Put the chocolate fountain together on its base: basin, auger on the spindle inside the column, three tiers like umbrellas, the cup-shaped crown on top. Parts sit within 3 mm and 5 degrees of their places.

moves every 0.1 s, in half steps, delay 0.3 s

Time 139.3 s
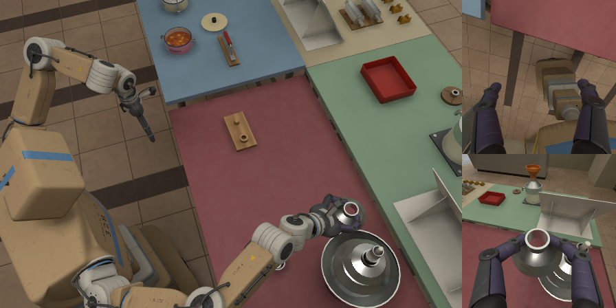C561 R577747340577550540546500411034t500472645i500522646e481719277 L414769434502600501558500418126t500575646i500426647e360698446

R542506446499516497500
R525520466499512497500
R508538484
R499550494
R496550500
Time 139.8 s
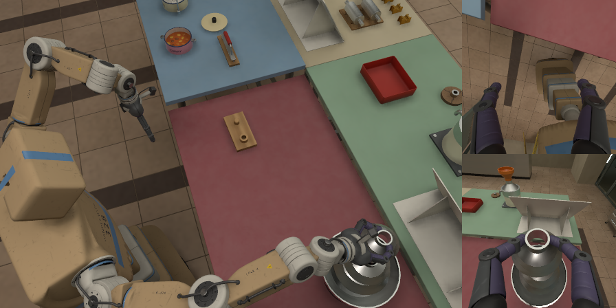C561 R592747322582550529533500406034t500472645i500522646e483722283 L415770434502600501558500418126t500575646i500426647e360698446

R494538501
R493520503
hold
hold
hold
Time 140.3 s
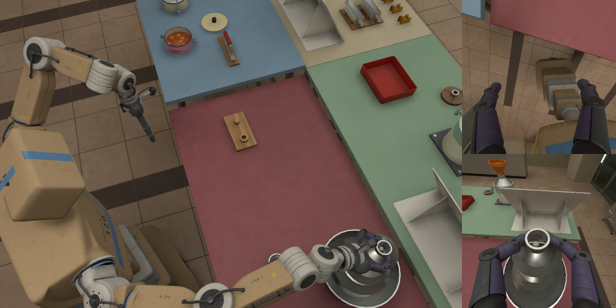C561 R594759321583549527532500405034t500472645i500522646e484727278 L415769434502600501558500418126t500575646i500426647e360698446

hold
hold
R492496502
hold
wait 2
R493506500502500501500
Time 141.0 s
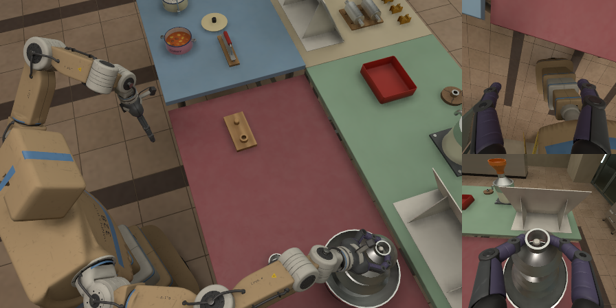C561 R593759321583549528532500405034t500472645i500522646e484727278 L414769434502600501558500418126t500575646i500426647e360698446

R493516500
R496526500
R496530500
R496530500
R496528500
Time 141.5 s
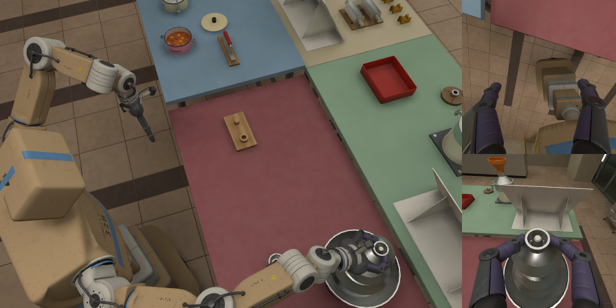C561 R593763321582550528532501405034t500472645i500522646e485728277 L414769434502600501558500418126t500575646i500426647e360698446

R494528501
R493526500
R494518499
R497510498
R496504500
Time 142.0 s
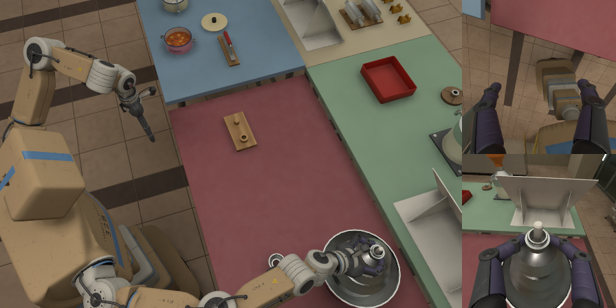C561 R593772321582550528532501405034t500472645i500522646e485732275 L414769434502600501558500418126t500575646i500426647e360698446

hold
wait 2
R496498500500502500500t500512497i500482495
R494498501500504500500t500499500i500499500
Rt500498500i500502500
R496496500t500496500i500504500
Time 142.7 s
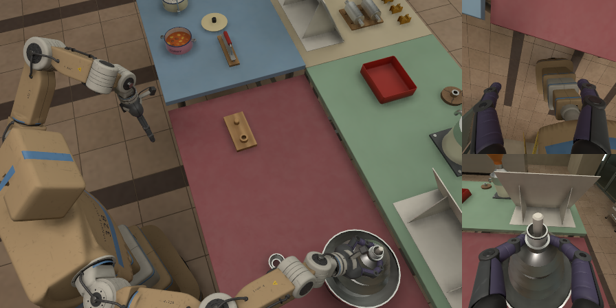C561 R593773321582549528532501405034t500472645i500522646e485733275 L414769434502600501558500418126t500575646i500426647e360698446

R483490497t500490500i500513500
R465484492501500498500t500475500i500528499
R435490488500502496500t500466500i500535500
R411502488501506494500t500476500i500528500
R403526497501508494500t500488500e478510440
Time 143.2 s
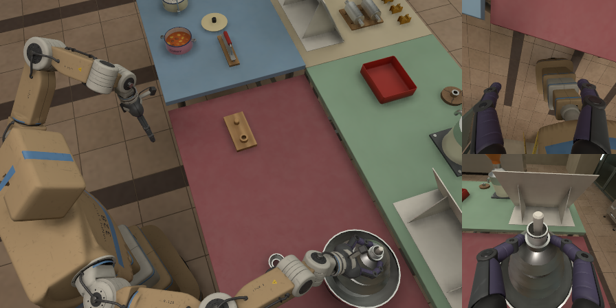C561 R592773321583550526530501405044t500467645i500527646e485733274 L415770434502600501558500418126t500575646i500426647e360698446

R404548507501508494500t500497500
R410564513500508496500
R413572512500508496500
R412572514500508496500t500501500
R412574514501508494500e509534508
